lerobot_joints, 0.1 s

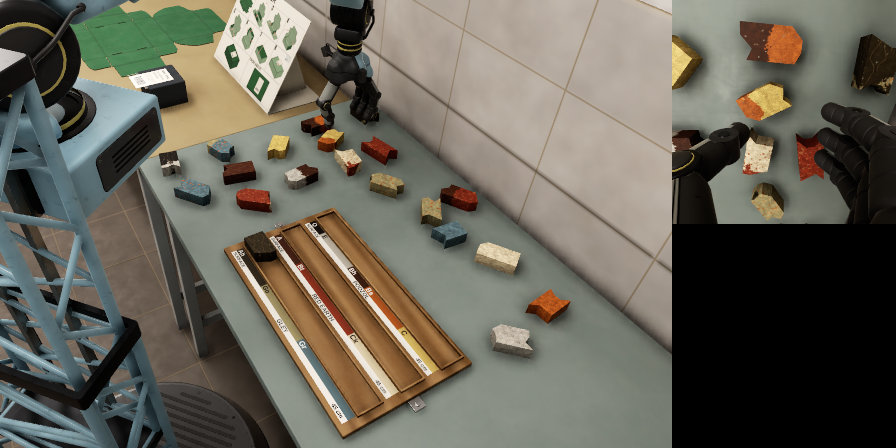R joints 27 67 15 82 -25 35 36, 789 -220 99, 1 0 -100, 81 -59 0, 76, tips 0 -51 176, 30 49 178, 0 48 178, -30 49 178. Torso joints 780. Base. Camera -418 -575 889, 70 21 -69, 33 -94 4
{"j1.pos": 26.9, "j2.pos": 66.6, "j3.pos": 15.5, "j4.pos": 81.7, "j5.pos": -25.0, "j6.pos": 34.7, "j7.pos": 36.4, "grip.pos": 50, "thumb_x.pos": 0.0, "thumb_y.pos": -50.6, "thumb_z.pos": 176.1, "index_x.pos": 30.3, "index_y.pos": 48.6, "index_z.pos": 178.2, "middle_x.pos": 0.0, "middle_y.pos": 48.5, "middle_z.pos": 178.1, "ring_x.pos": -30.3, "ring_y.pos": 48.9, "ring_z.pos": 178.0, "t1.pos": 780.1, "forward.pos": 0.0, "left.pos": 0.0, "turn_left.pos": 0.0}

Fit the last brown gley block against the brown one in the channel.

{"j1.pos": 26.0, "j2.pos": 71.9, "j3.pos": 17.6, "j4.pos": 70.0, "j5.pos": -25.4, "j6.pos": 40.4, "j7.pos": 34.8, "grip.pos": 50, "thumb_x.pos": 0.0, "thumb_y.pos": -50.5, "thumb_z.pos": 176.2, "index_x.pos": 30.3, "index_y.pos": 48.3, "index_z.pos": 178.3, "middle_x.pos": 0.0, "middle_y.pos": 48.2, "middle_z.pos": 178.1, "ring_x.pos": -30.3, "ring_y.pos": 49.2, "ring_z.pos": 178.1, "t1.pos": 779.8, "forward.pos": 0.0, "left.pos": 0.0, "turn_left.pos": 0.0}
